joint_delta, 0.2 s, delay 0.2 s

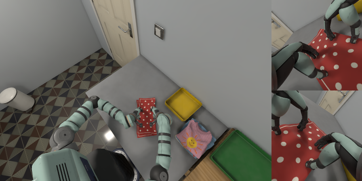R joints 81 13 -57 47 105 -62 -5, 602 95 19, -15 12 -98, 47 88 4, 50, tips 13 8 104, 18 71 106, 3 70 105. L joints 59 46 -59 114 65 -123 154, 528 153 20, 17 -12 -98, -78 -62 -6, 50, tips 12 -8 105, 18 -70 105, 3 -71 106. Torso joints 193. Base. Camera 394 -127 983, 22 43 -88, 78 -61 -11

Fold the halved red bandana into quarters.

R494492501487497506486501t500500500i500500500m500500500 L494496494491483516492501t500500500i500500500m500500500
